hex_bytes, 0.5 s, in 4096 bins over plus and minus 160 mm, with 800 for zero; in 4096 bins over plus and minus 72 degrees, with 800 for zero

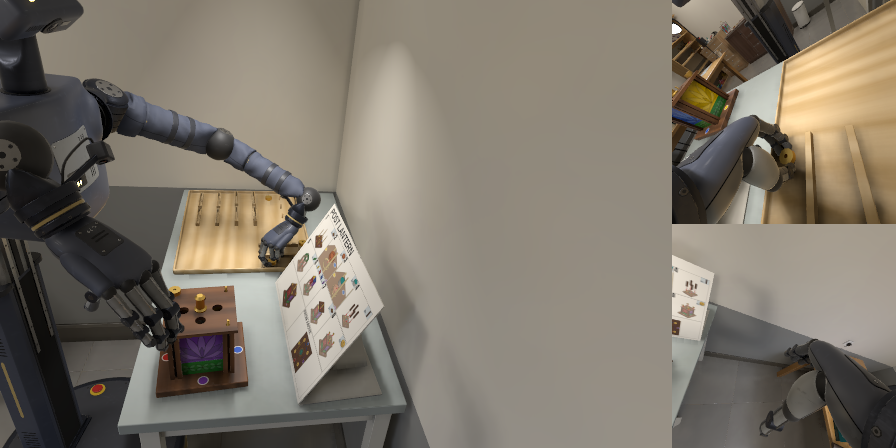R -211 400 417, 0 100 0, 96 0 -27, 96, tips 15 -12 123, 21 106 124, 4 106 125, -13 107 122, -28 104 102. L -107 796 1120, 0 100 1, 79 0 61, 18, tips 15 -32 123, 24 -65 125, 6 -65 124, -10 -40 61, -21 -40 55. Base. Camera 817, 6 50 86, 99 -11 0

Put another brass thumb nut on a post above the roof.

8008008008008008000008008008008008008008008008008008008008008008007F87F76B58018027BEF798018378138037EA8058007E980C8017F47E27FB8017DF800800800
